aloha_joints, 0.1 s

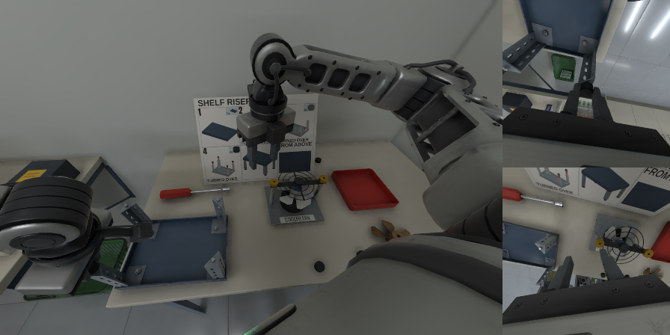R joints 87 53 -76 121 -86 101 63, 369 -192 221, 0 0 -100, 9 -100 0, 50. L joints 101 40 -111 134 79 -98 163, 322 202 147, 16 39 -91, -93 37 0, 23. Torso joints 484. Base. Head -26 46. Camera 113 -35 499, 63 -30 -72, -44 -90 0
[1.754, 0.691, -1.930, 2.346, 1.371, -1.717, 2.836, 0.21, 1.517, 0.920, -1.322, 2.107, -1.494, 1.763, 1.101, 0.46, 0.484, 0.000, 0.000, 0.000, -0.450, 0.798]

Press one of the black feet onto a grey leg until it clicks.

[1.748, 0.690, -1.935, 2.344, 1.362, -1.714, 2.839, 0.00, 1.517, 0.920, -1.322, 2.108, -1.494, 1.762, 1.101, 0.46, 0.484, 0.000, 0.000, 0.000, -0.452, 0.796]
